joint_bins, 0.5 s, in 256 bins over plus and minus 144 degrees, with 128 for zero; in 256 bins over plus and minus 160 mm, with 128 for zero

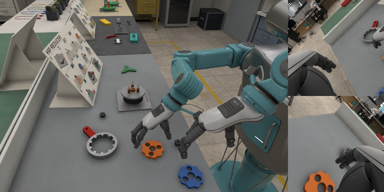R joints 103 2 -77 79 50 -88 68, 618 59 903, 0 1 -100, 100 9 0, 96, tips 15 -12 123, 24 106 124, 6 104 125. L joints 125 52 -72 111 80 -97 57, 540 232 1061, 1 0 -100, -100 0 -1, 96, tips 15 12 123, 21 -106 124, 4 -106 125. Torso joints 156. Base. Camera 750 490 1409, -18 -79 -58, -98 19 3

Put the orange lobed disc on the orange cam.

125 128 126 129 125 130 129 242 128 134 129 128 123 130 128 123 128 128 128 128 128 128 128 128 255 128 128 128 128 128 128 128 128 128 128 128 128 128
